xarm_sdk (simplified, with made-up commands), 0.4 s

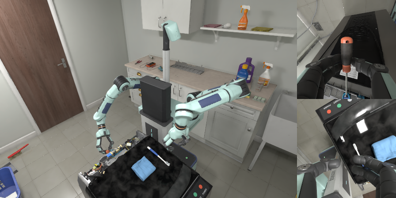R -388 -348 1091, 0 16 -99, -87 49 8, 31, tips 0 -28 159, 15 26 160, -15 25 160. L -584 172 828, -35 -61 -72, 94 -18 -30, 23, tips 0 23 176, 15 -22 177, -15 -22 177. Camera -961 -733 1869, 59 60 -54, 69 -73 -6
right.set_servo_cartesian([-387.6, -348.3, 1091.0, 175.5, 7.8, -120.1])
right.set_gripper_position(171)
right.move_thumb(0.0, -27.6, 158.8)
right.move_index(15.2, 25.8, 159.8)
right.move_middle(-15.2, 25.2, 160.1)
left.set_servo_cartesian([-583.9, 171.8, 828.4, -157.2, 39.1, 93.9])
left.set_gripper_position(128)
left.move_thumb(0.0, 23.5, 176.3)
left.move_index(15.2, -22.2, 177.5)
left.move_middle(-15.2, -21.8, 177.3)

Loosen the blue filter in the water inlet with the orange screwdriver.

right.set_servo_cartesian([-387.6, -348.1, 1091.2, 175.5, 7.8, -120.1])
right.set_gripper_position(168)
right.move_thumb(0.0, -27.3, 158.6)
right.move_index(15.2, 25.9, 159.7)
right.move_middle(-15.2, 25.1, 160.2)
left.set_servo_cartesian([-583.9, 173.3, 829.8, -157.2, 39.1, 94.0])
left.set_gripper_position(44)
left.move_thumb(0.0, 8.6, 171.3)
left.move_index(15.2, -8.0, 171.9)
left.move_middle(-15.2, -10.9, 173.6)
